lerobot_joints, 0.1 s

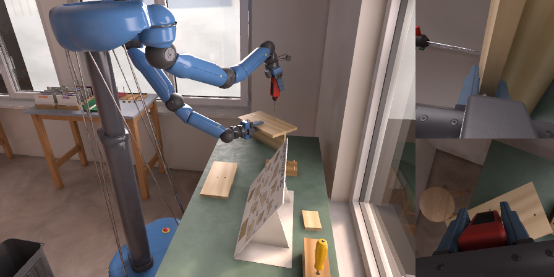R joints -16 57 54 -9 -93 -155, 763 -51 1126, 33 -6 -94, -18 -98 -1, 46. L joints -40 24 39 -114 -50 36, 648 -53 933, 100 8 -1, -1 -1 -100, 19. Torso joints 765. Base. Camera -265 -1304 1648, 38 81 -46, 89 -45 -6
{"right_j1.pos": -16.3, "right_j2.pos": 56.6, "right_j3.pos": 53.9, "right_j4.pos": -8.5, "right_j5.pos": -92.5, "right_j6.pos": -154.8, "right_grip.pos": 49, "left_j1.pos": -39.7, "left_j2.pos": 24.0, "left_j3.pos": 39.2, "left_j4.pos": -114.1, "left_j5.pos": -50.0, "left_j6.pos": 35.8, "left_grip.pos": 21, "t1.pos": 764.9, "forward.pos": 0.0, "left.pos": 0.0, "turn_left.pos": 0.0}

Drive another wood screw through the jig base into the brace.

{"right_j1.pos": -16.4, "right_j2.pos": 56.4, "right_j3.pos": 53.7, "right_j4.pos": -8.6, "right_j5.pos": -92.2, "right_j6.pos": -154.7, "right_grip.pos": 38, "left_j1.pos": -39.6, "left_j2.pos": 23.8, "left_j3.pos": 39.5, "left_j4.pos": -114.3, "left_j5.pos": -49.9, "left_j6.pos": 36.8, "left_grip.pos": 0, "t1.pos": 765.0, "forward.pos": -0.1, "left.pos": 0.0, "turn_left.pos": 0.0}
